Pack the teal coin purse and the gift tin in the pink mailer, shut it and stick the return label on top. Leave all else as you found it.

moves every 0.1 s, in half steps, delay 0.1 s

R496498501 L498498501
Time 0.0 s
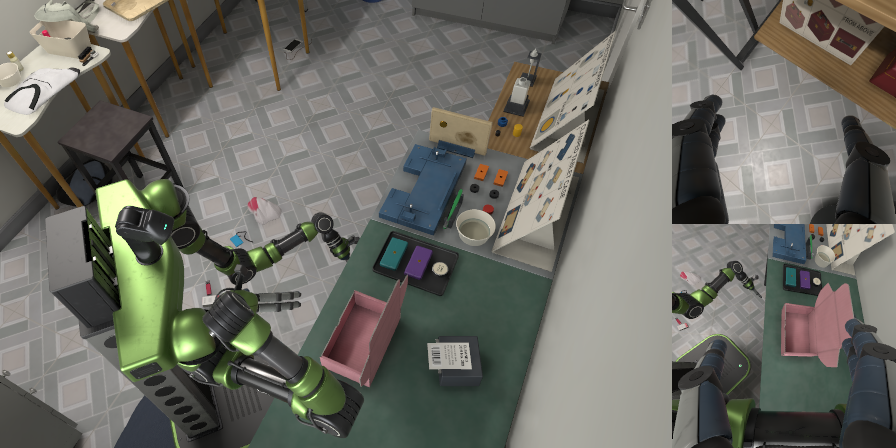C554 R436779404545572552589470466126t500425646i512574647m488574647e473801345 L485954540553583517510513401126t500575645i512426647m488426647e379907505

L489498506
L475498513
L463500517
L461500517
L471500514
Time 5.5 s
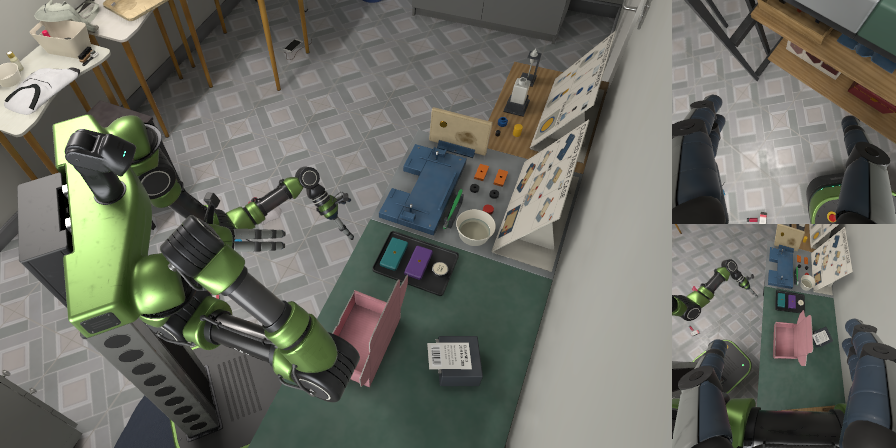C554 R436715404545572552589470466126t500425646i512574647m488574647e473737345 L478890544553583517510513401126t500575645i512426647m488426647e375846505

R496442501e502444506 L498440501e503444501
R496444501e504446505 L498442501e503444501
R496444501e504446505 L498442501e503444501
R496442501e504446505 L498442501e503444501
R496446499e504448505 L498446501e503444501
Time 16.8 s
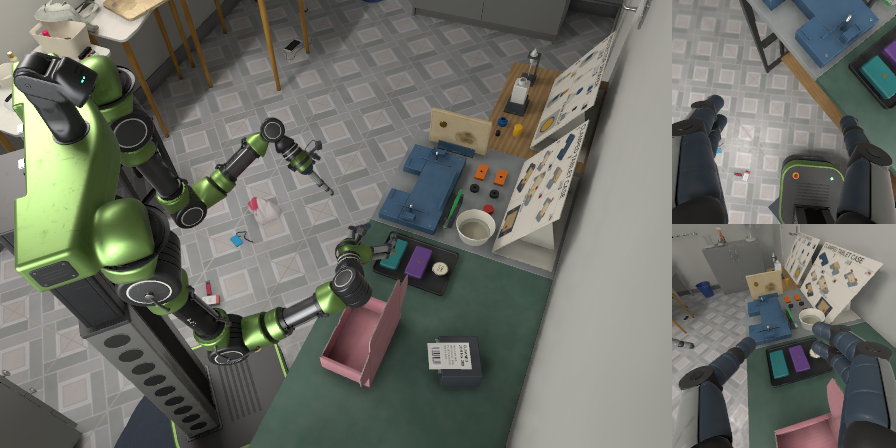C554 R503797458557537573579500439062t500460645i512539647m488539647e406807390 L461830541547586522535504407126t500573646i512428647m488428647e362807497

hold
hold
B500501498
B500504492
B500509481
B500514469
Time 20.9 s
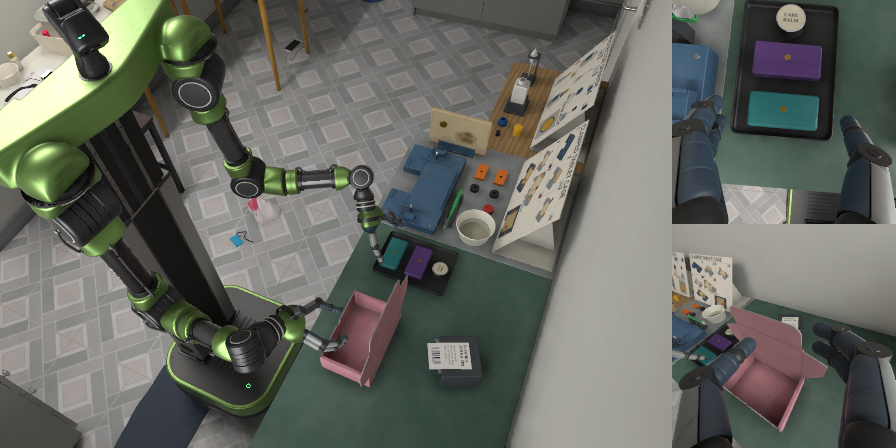C554 R476797392592537510511500401062t500460645i512539647m488539647e359807415 L513860494548585481457504410126t500573646i512428647m488428647e407807523

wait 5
L497498499
hold
hold
hold
L504516499
L508534497
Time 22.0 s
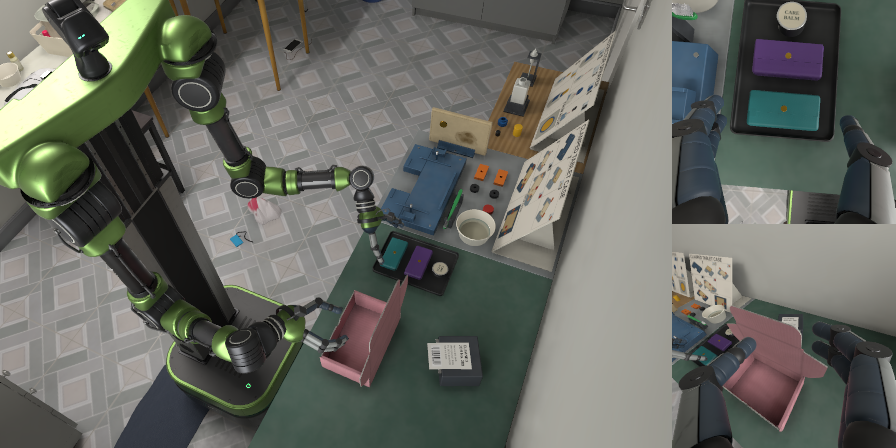C554 R476797392592537510511500401062t500460645i512539647m488539647e359807415 L513860494548586481457504410126t500573646i512428647m488428647e407807523

L513550496
L515554495
L513550496
L509540497
R496498499 L504524499
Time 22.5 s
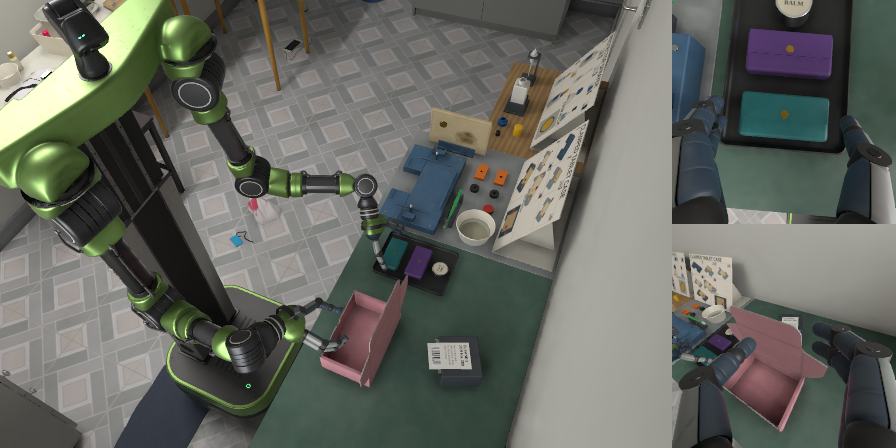C554 R476798392592537510511500401062t500460645i512539647m488539647e359807415 L516871493548586481457504410126t500573646i512428647m488428647e411807523

hold
L498502501
Lt500496500i500504500m500504500
Lt500488500i500512500m500512500
L500500500
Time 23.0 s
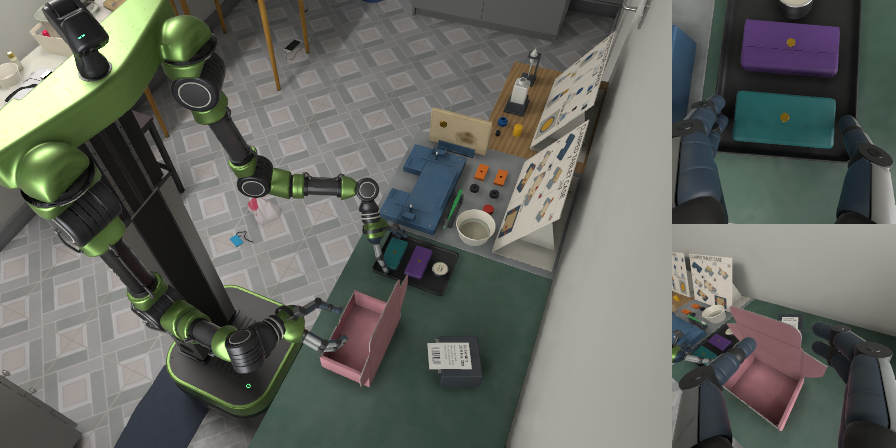C554 R475797392592537510511500401062t500460645i512539647m488539647e359807415 L516873493548586481457504410118t500568646i512433647m488433647e412806522

Lt500495500i500499500m500499500
Lt500498501i500500501m500502501
Lt500494502i500504501m500507502
Lt500490502i500509501m500510502
Li500507501
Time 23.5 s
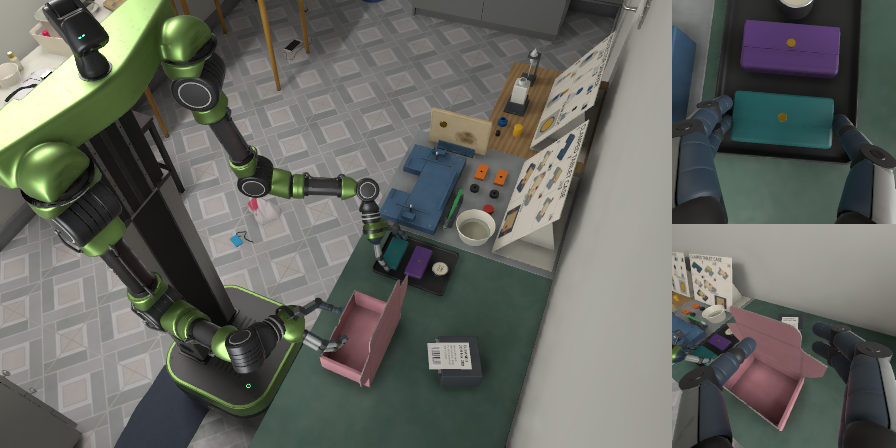C554 R475797392592537510511500401062t500460645i512539647m488539647e359807415 L516873492548585481457505410109t500563646i512439647m488435647e412806522

Lt500489502i500507501m500510502
Lm500511502
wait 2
L498484501
L498466501
L498444501
L497428499t500490501i500503500m500512501
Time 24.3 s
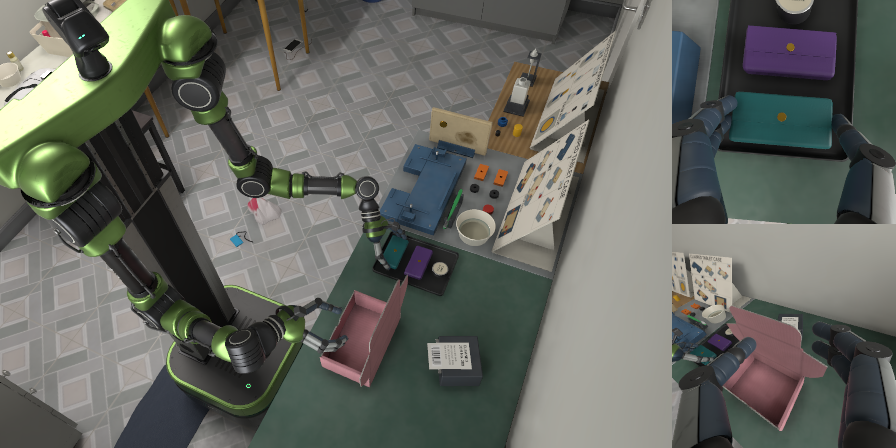C554 R476797392592537510511500401062t500460645i512539647m488539647e359807415 L516869492548586481457504410107t500562647i512441648m488435647e411807523

L490410484
L482404466
L468420435501500502500i500502501m500513503
L455446410
L447472391501500504500
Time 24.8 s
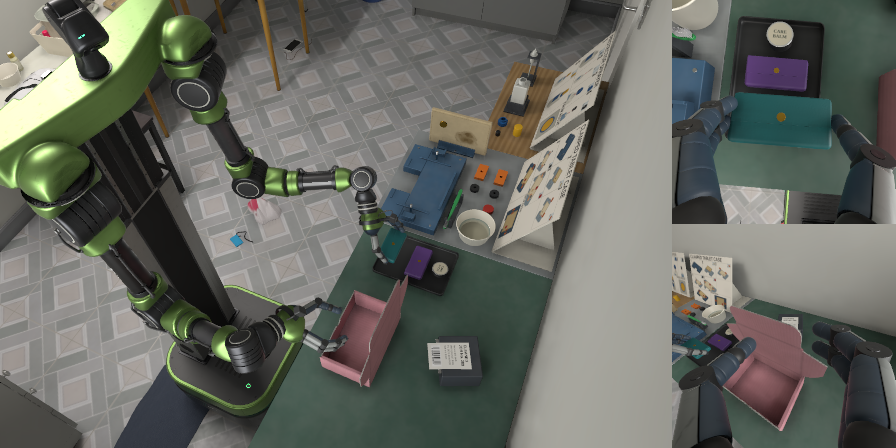C554 R476797392592537510511500401062t500460645i512539647m488539647e359807415 L512852483548586482457505410106t500561646i512441648m488434646e407807521

L442488384
L443496382
L443500382501500502500
L441500383
L441502383499502504500
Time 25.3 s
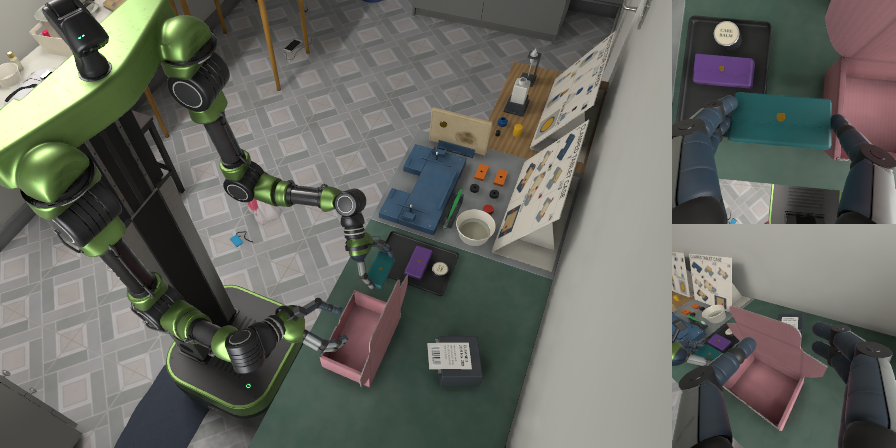C554 R476797392592537510511500401062t500460645i512539647m488539647e359807415 L501851458546587483458505410106t500561646i512442648m488434646e404808519

L441500383
L441500383499502504500i500502500m500515502
L443500382
L443500382501500502500
L443500386501500502500
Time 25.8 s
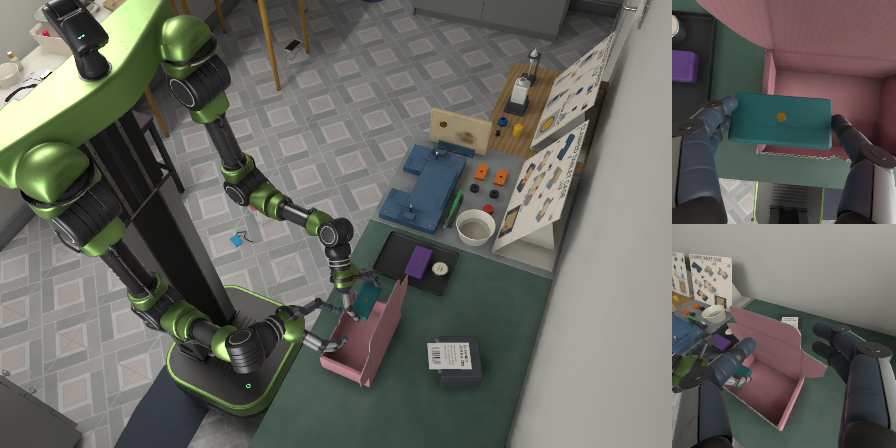C554 R476797392592537510511500401062t500460645i512539647m488539647e359807415 L489852433544588484457505410106t500561646i512442648m488435646e406807514

L447498393499500503500
L457500415499500503500
L468500437
L480498465
hold
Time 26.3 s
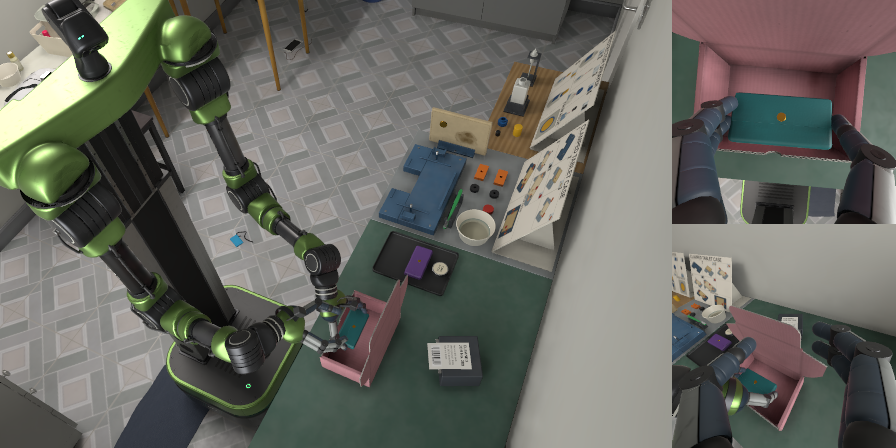C554 R475797392592537510511500401062t500460645i512539647m488539647e359807415 L481852416543589484457505410106t500561646i512442648m488435646e409806507

hold
hold
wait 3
L499500504
hold
hold
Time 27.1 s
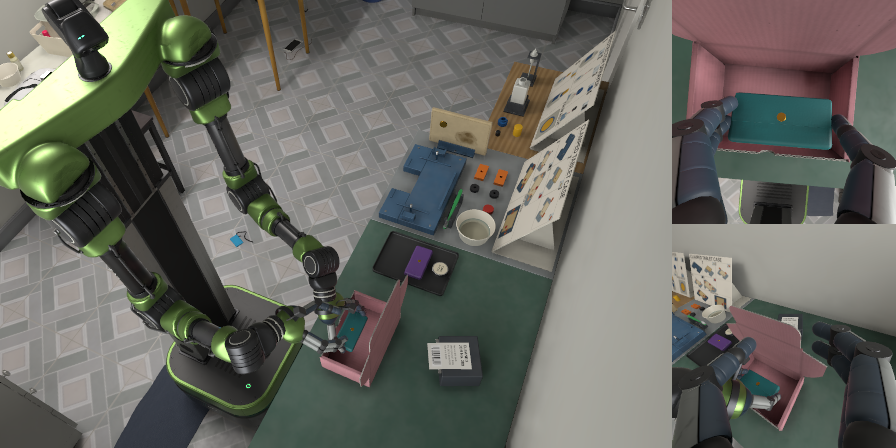C554 R475797392592537510511500401062t500460645i512539647m488539647e359807415 L481852415543589484457504410106t500561646i512442648m488435646e408806507

hold
L501518502
L504540501
L506564500
L506574500
L504572499
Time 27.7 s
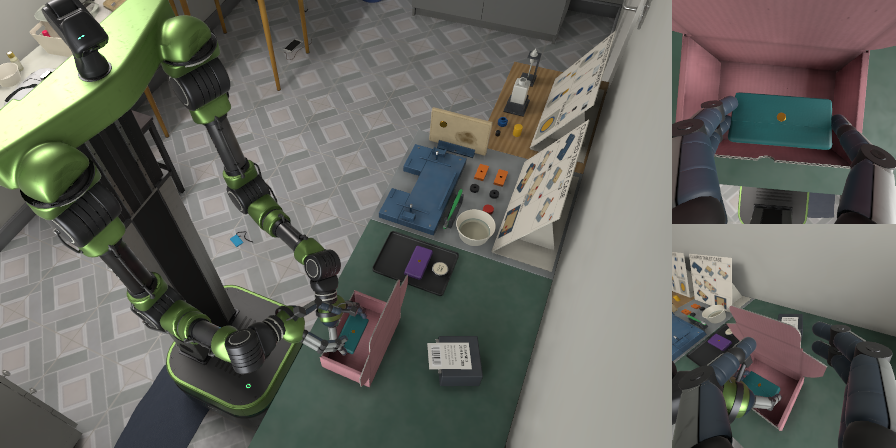C554 R475797392592537510511500401062t500460645i512539647m488539647e359807415 L482859415543589484457504410106t500561646i512442648m488435646e409805506

L504564499
L504552499
L503542501t500493501i500501500m500511502
L501526502t500498500m500504501
Lt500501500i500499500m500499500
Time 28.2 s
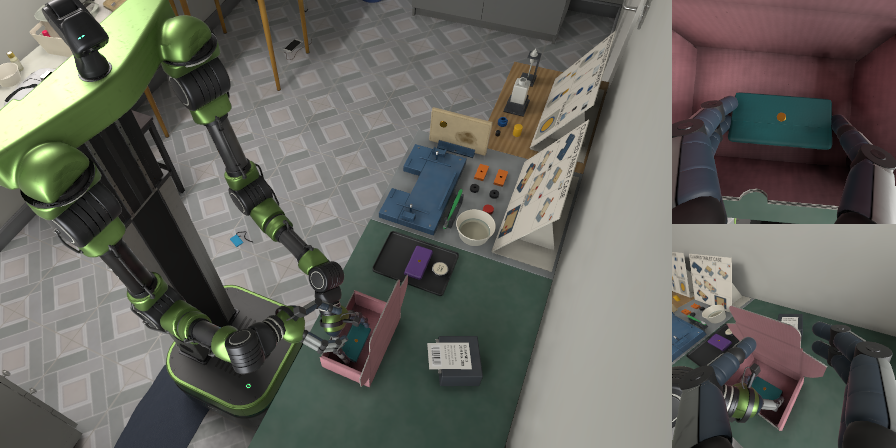C554 R475797392592537510511500401062t500460645i512539647m488539647e359807415 L483872415543589484457504410107t500562646i512442648m488435646e411805504

Lt500502500i500498500m500498500
Lt500503500i500496500m500497500
Lt500504500i500495500m500496500
Lt500506500i500491500
L499500503i500491499m500499500
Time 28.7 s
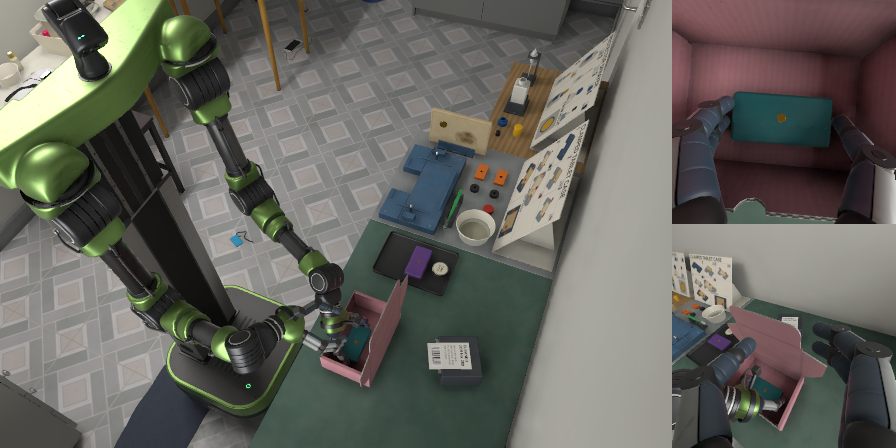C554 R475797392592537510511500401062t500460645i512539647m488539647e359807415 L483873415543589484457504410117t500567646i512437647m488430646e411805504

Lt500503500
Li500499500
Lm500501501
Li500501500
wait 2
L496476501
L495450504
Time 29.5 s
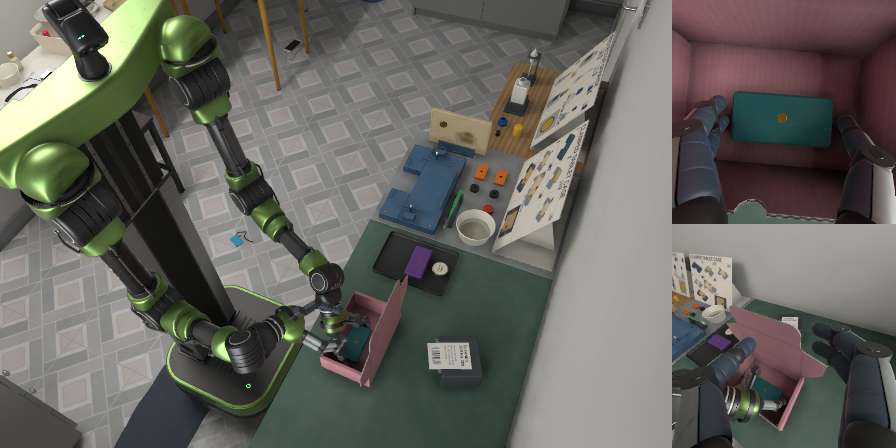C554 R475797392592537510511500401062t500460645i512539647m488539647e359807415 L483873415543589484457504410123t500571646i512431647m488430647e411805504

L493422504
L492406509t500496500i500503500m500503500
L498402520t500488500i500511500m500511500
L511410539501500497500i500511500m500511500
L529440568500498494500t500489499i500510499m500510499
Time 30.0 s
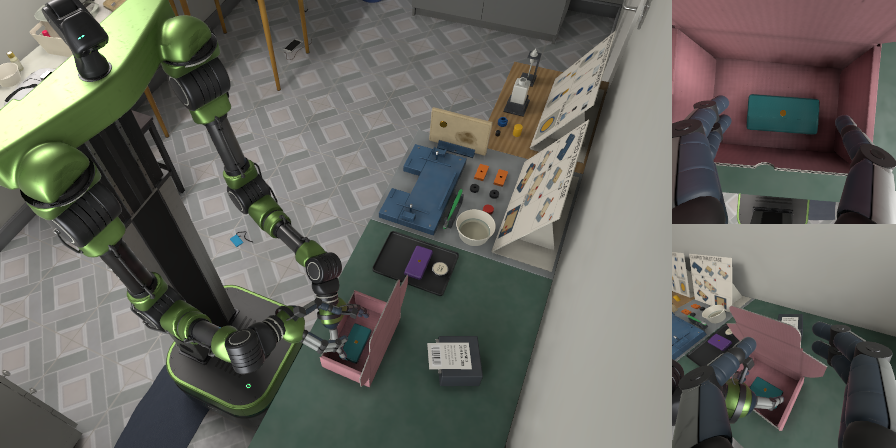C554 R475797392592537510511500401062t500460645i512539647m488539647e359807415 L482856417543589483457504410108t500563646i512438647m488437647e408806508

L545468597499496490500t500489499i500510499m500510499
L557490614498496488500t500488500i500511500m500511500
L562498621498496488500t500487500i500512500m500512500
L562500621500496487500t500494500i500511500m500512500
L562498621500494487500t500495500i500505500m500505500
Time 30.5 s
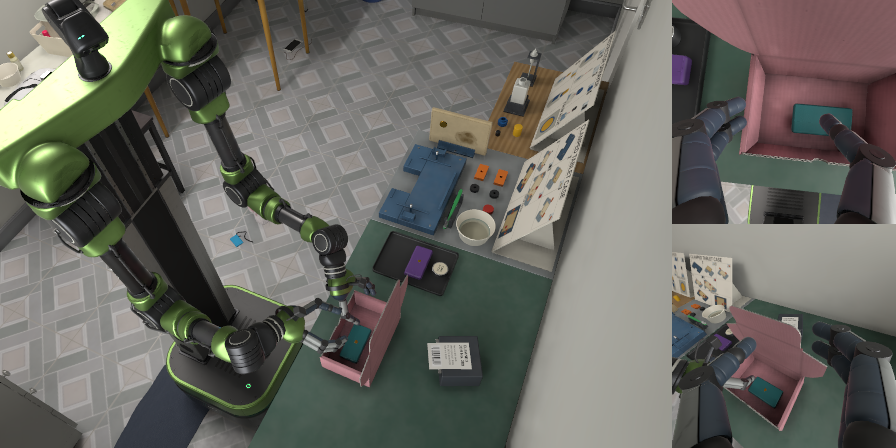C554 R475797392592537510511500401062t500460645i512539647m488539647e359807415 L492851437549585483459506409074t500545645i512454647m488454647e403807517

L562500621500494487500t500499500i500501500m500501500
L564500620499494485500t500495500i500502500m500502500
L569504616499494485500t500498500
L575506610499494485500t500496500i500504500m500504500
L588514597499494485500t500500501i500501500m500501500
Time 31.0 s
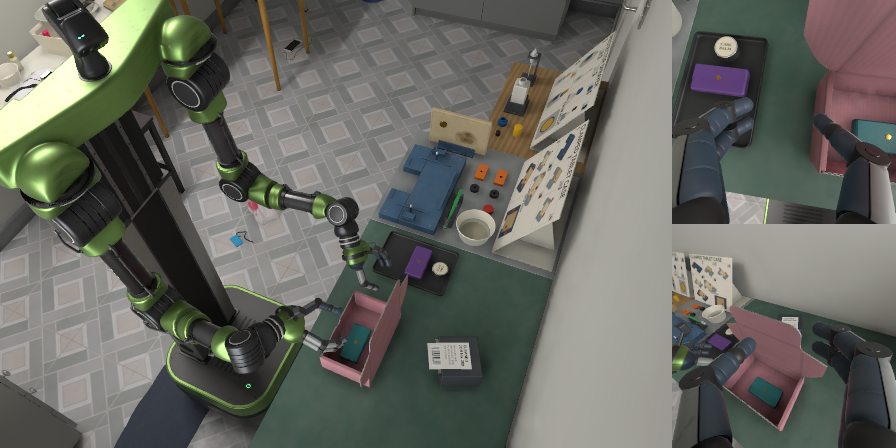C554 R475797392592537510511500401062t500460645i512539647m488539647e359807415 L506851463558580485463509407065t500541645i512459646m488459647e401808521

L599520581499494485500t500501500
L611528560499496485500t500501500
L618534538500496487500
L620538519500496487500
L615538503499494490500
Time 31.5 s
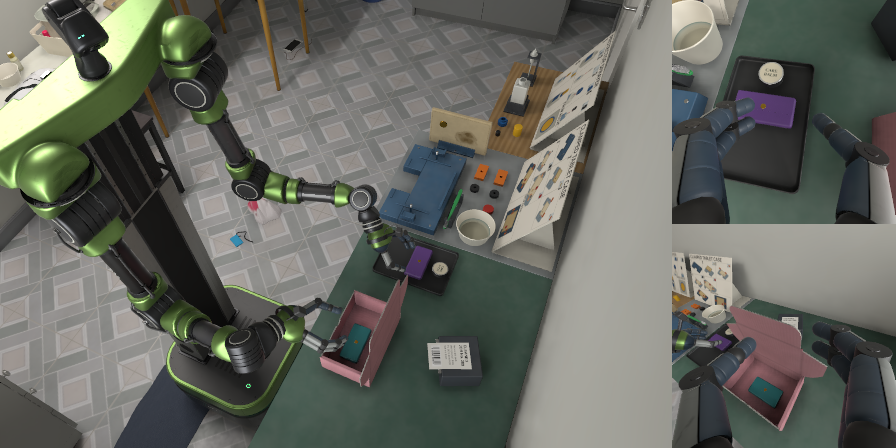C554 R476797392592537510511500401062t500460645i512539647m488539647e359807415 L529856477566574486467511406064t500541646i512460646m488460647e416805519

L596532497499496490500
L572524495499496492500
L540514495
hold
hold
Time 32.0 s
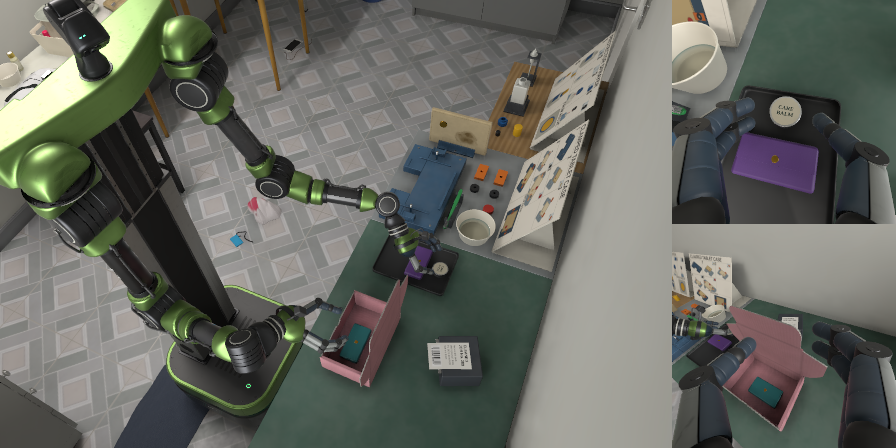C554 R476797392592537510511500401062t500460645i512539647m488539647e359807415 L546862477570570487470513405064t500541646i512460646m488460647e430801516

L498498501
hold
hold
L506512498
L513526496
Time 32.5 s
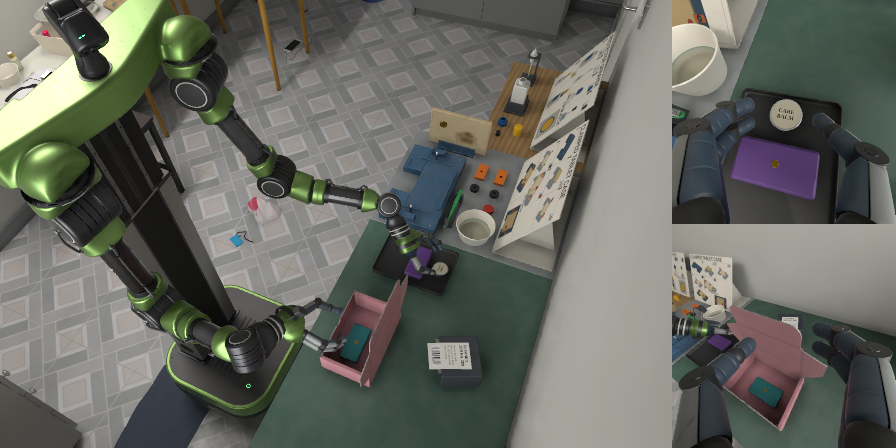C554 R476797392592537510511500401062t500460645i512539647m488539647e359807415 L547863476570570487470513405064t500541646i512460646m488460647e430801516

L519540494
L521544495
L518542496
L512532498
L506520498
